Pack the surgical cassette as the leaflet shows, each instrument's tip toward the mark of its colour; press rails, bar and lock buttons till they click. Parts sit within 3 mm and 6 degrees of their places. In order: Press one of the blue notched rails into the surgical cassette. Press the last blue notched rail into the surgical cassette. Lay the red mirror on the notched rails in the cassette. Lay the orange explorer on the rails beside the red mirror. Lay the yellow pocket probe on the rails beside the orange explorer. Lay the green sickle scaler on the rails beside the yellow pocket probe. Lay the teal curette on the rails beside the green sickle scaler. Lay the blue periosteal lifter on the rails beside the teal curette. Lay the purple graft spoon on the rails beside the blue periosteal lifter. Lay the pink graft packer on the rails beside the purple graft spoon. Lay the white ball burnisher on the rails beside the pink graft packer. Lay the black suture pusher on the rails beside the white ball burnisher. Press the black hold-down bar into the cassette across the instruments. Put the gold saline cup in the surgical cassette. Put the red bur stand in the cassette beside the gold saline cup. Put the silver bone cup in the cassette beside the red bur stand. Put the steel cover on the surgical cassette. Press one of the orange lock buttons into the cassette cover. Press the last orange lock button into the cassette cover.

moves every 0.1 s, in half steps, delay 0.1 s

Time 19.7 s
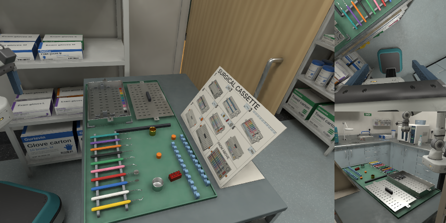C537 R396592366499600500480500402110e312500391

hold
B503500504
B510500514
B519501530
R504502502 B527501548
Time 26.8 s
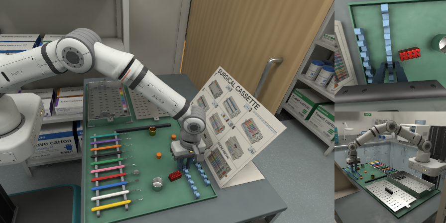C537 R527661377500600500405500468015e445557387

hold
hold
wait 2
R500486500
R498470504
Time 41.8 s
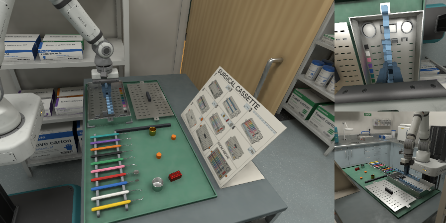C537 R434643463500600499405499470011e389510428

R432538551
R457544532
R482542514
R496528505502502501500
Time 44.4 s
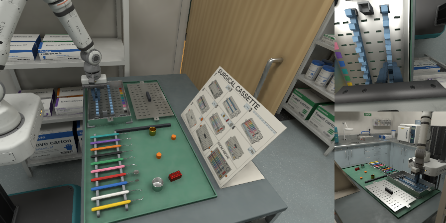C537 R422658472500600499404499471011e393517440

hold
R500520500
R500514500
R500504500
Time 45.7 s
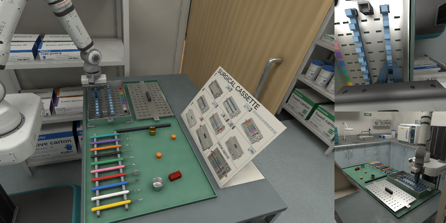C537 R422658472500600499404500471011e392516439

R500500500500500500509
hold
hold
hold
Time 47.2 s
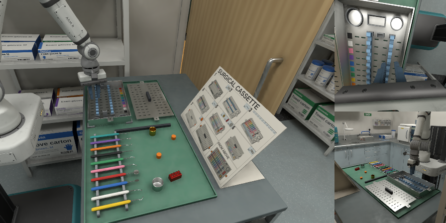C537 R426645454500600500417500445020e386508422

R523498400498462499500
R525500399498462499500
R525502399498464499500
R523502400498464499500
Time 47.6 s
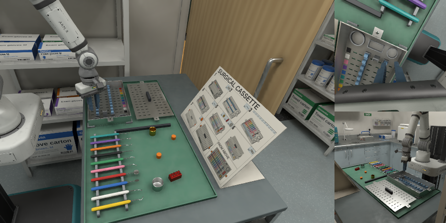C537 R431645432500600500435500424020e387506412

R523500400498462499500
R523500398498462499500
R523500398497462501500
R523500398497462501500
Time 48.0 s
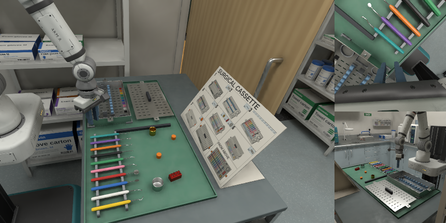C537 R436645410500600501459501409020e388506403

R523500398497462501500
R523500398498462499500
R524502396498462499500
R524502396497464501500
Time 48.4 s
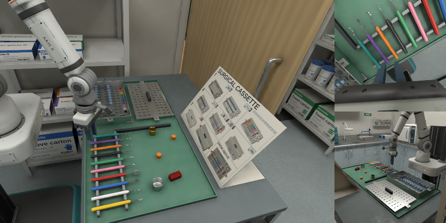C537 R441645388500600501487501401020e391507394

R523502398497464501500
R523502398497462501500
R523504398498462499500
R523510404498464499500
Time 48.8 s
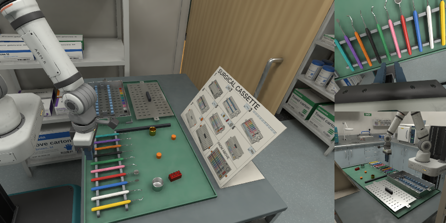C537 R446645367500600501515501401020e396510384

R517518430497474501500
R511524459497482501500
R507520481
R504514493
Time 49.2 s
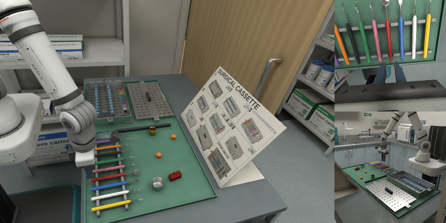C537 R449649356499600500529501404020e401513378

hold
hold
hold
R499516502
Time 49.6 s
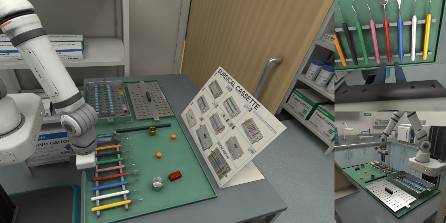C537 R449650356499600500529500404020e401514377

R499532502
R499538502
R499532502
R500518500
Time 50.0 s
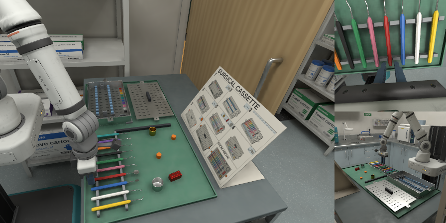C537 R449657356499600500529500404020e405516376

hold
hold
R500498500500500500480
hold
hold
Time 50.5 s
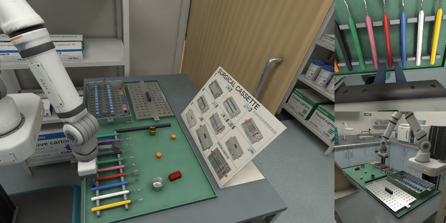C537 R449658356499600500529500404018e407518375

hold
hold
hold
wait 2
R500486500
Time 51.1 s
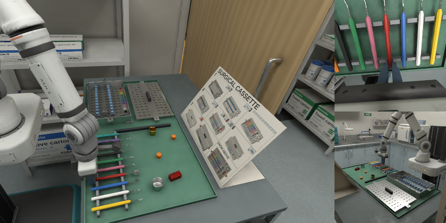C537 R449658356499600500529500404009e407518375

R498470504
R494448517
R489436537
R481442566
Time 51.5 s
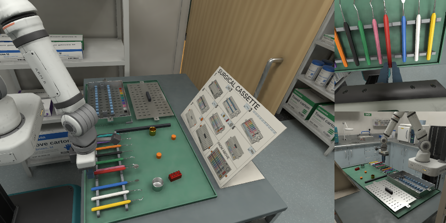C537 R448648360500600500529500404009e399512380

R473462591
R471480604
R470492606
R469500608
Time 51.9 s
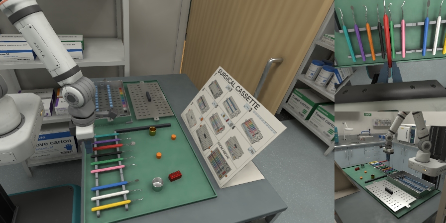C537 R442642381499600499529499404009e390506392

R469502608
R469500608
R469500608
R471502608
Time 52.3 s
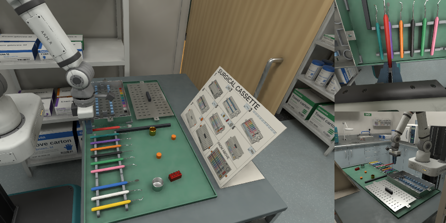C537 R436642401499600499529499404009e386505399

R469502609
R469500609
R469500609
R471500608
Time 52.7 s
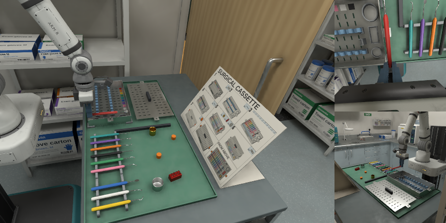C537 R428642427500600498529499404009e382504409

R471502608
R469502609504500500500
R469500609
R471498608
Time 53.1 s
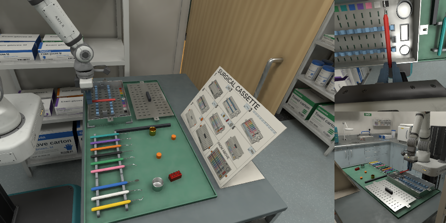C537 R422642451500600499529499404009e381505419

R471500608
R469502609
R469502609
R469502609
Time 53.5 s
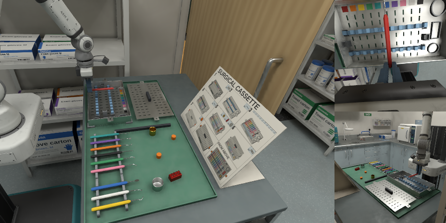C537 R415642474500600499529499404009e380508430

R472506607
R475522597
R479538579
R488546547
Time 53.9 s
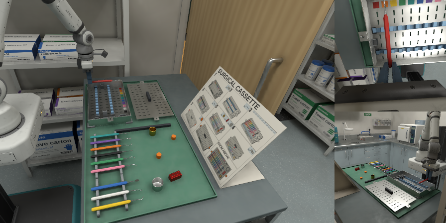C537 R409647494500600499529499404009e381514443

R496546518502500501500
R499534502
R501518498
R501506498
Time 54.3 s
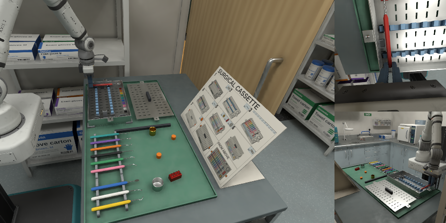C537 R409654496500600500529500404009e383518449

R500502500
hold
hold
R500508500
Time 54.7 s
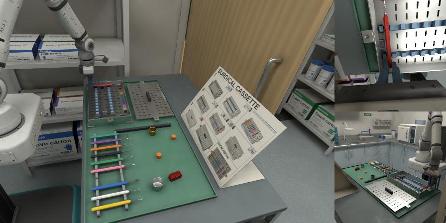C537 R409654496500600500529500404009e383518449

R499516502
R499518502
R500514500500498500500
R500510500
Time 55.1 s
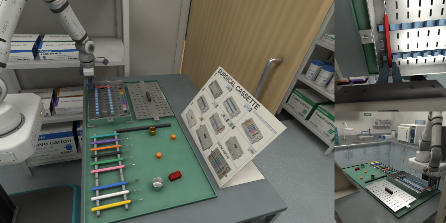C537 R409657496500600500530500404009e384520451

R500504500500500500510
R500502500500500500505
hold
hold
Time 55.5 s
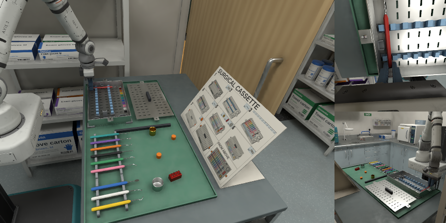C537 R409658496500600500530500405014e385520452

hold
hold
R500486500
R500470500
R502444496
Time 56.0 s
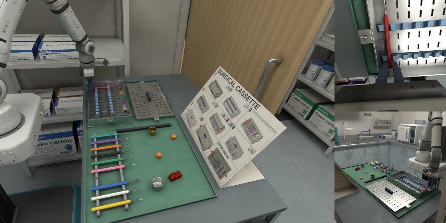C537 R409656496500600500530500405014e384519450

R505426485
R519440452
R534470417500500500508
R543490399
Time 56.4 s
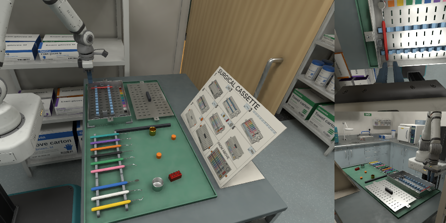C537 R411644489500600500530500405014e381511437

R544496397
R542498396
R544500397
R545502395
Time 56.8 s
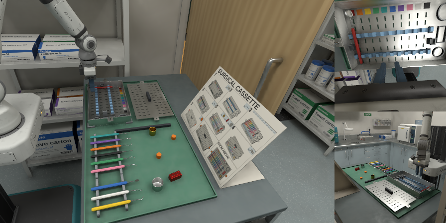C537 R421643467499600501530501405022e383508425

R545500395
R544500397
R544500397
R543502394
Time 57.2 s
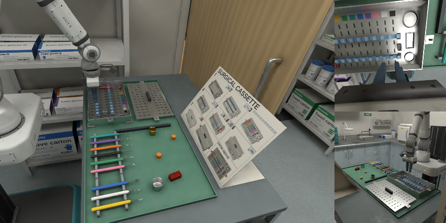C537 R431643445499600501530501405022e386506415

R545500395
R545500395
R545500395
R545502395
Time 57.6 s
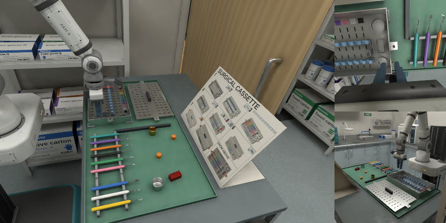C537 R440643422499600501530502405022e390507406

R544504397
R543508399
R541516407
R529526432497502501500
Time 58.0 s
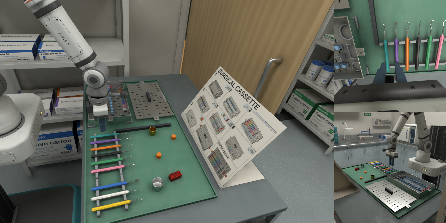C537 R449644400499600502530502405022e397509398

R517532461
R511526483
R504516495
hold
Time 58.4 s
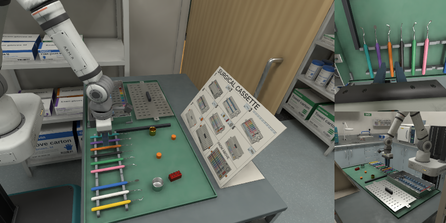C537 R453650393498600501529501404022e403512395

hold
R500500500
hold
R498502499
R498516499
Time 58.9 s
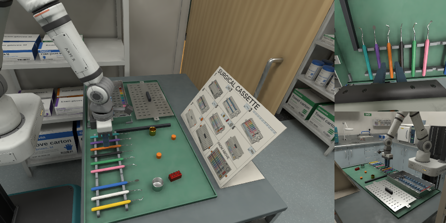C537 R453650393499600500529501404022e403512395

R500530500
R500536500
R500532500
R500518500
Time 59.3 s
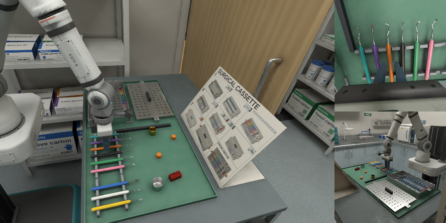C537 R452657393499600500529501404022e409516395

hold
hold
R500500500498500499478
hold
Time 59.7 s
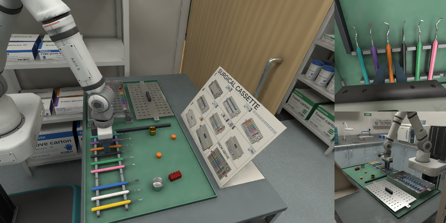C537 R452658393499600500529501404022e410516395

hold
hold
hold
hold
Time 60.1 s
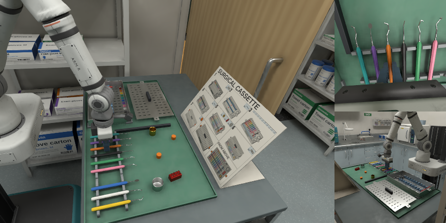C537 R452658393499600500529500404009e410516395

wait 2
R500488500
R499474502
R494454517
R489442537
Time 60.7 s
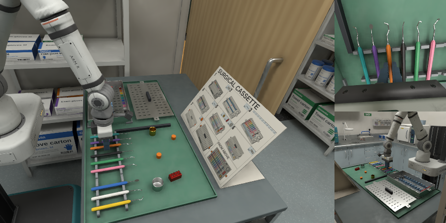C537 R453655393499600500529500404009e407515395

R483450563
R476466586
R472484598
R470494601
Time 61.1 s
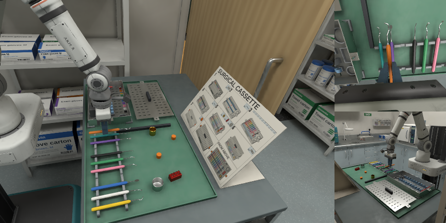C537 R449645406499600499529499404009e397509402

R472498602
R472500602
R472500602
R472500602
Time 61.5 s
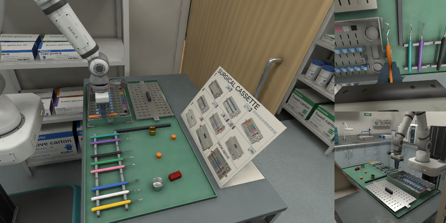C537 R442644430499600498529499404009e392508413

R472500602
R472502602
R470502601
R472500602
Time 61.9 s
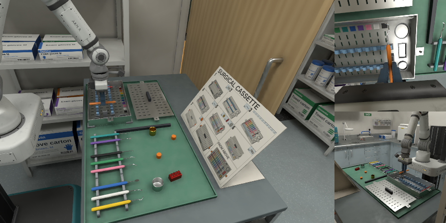C537 R436644452499600498529499404009e390510423

R472500602
R472502602
R472504602
R473508600
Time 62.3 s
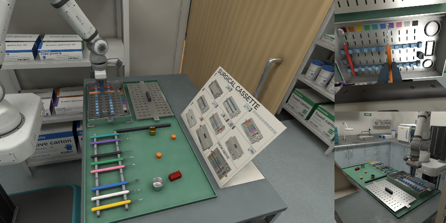C537 R430645474499600498529499404009e389513434

R474520594
R477530582
R487536554
R494536526
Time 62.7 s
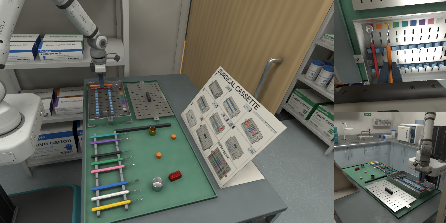C537 R424649493499600498529499404009e390519446

R498528508
R499516502
hold
hold
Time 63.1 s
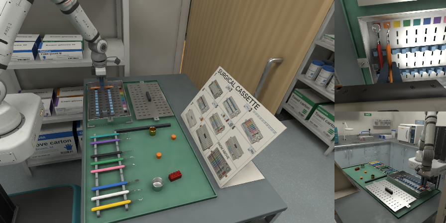C537 R424654495499600499529499404009e391521449

R501500498
hold
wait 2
R498508499
R500516500
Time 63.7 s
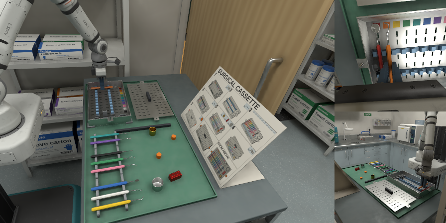C537 R424655494499600499529499404009e392522449

R500518500
R500514500
R500508500
R500502500500500500510
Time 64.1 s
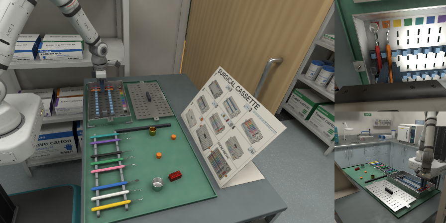C537 R424658494499600499529499404009e393523450

R500502500500500500505
hold
hold
hold
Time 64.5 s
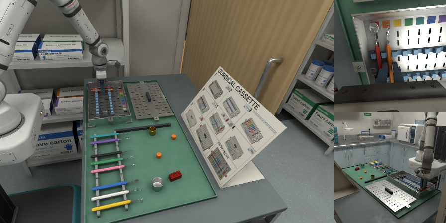C537 R424658494499600499529499404014e393523451

hold
R500488500
R498472499
R501448494
R504436482500500500508
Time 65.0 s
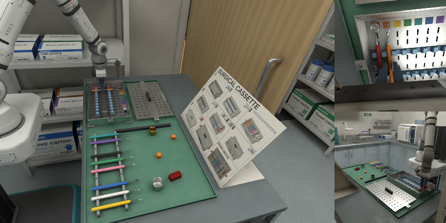C537 R424654494499600499529499404014e390520447

R514450449
R524474416
R529490401
R530496399
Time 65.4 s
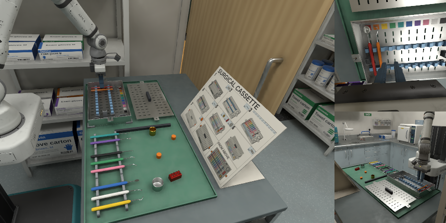C537 R428645481499600499529500404022e389513435

R528498398
R531500397
R531500397
R530500399
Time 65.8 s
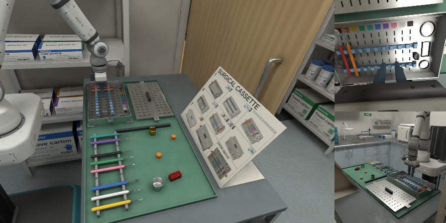C537 R434645459499600500529500404022e391510424

R529500396
R531500397
R531500397
R531502397
